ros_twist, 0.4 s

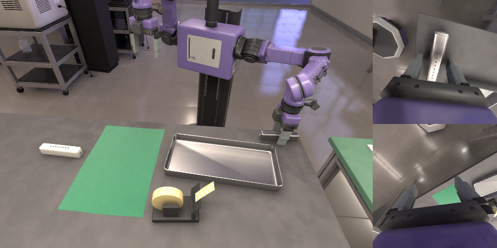R 517 -65 246, 0 0 -100, 0 100 0, 94. L 472 491 20, 0 0 -100, 90 44 0, 60. Base. Camera 1152 461 566, -67 -36 -65, -49 87 1

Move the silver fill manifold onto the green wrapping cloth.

right_twist: {linear: {x: 0.000, y: 0.000, z: 0.000}, angular: {x: 0.00, y: 0.00, z: 0.00}}
right_gripper: {position: 0.094}
left_twist: {linear: {x: 0.000, y: 0.001, z: 0.008}, angular: {x: 0.00, y: 0.00, z: 0.00}}
left_gripper: {position: 0.000}
cmd_vel: {linear: {x: 0.000, y: 0.000}, angular: {z: 0.000}}
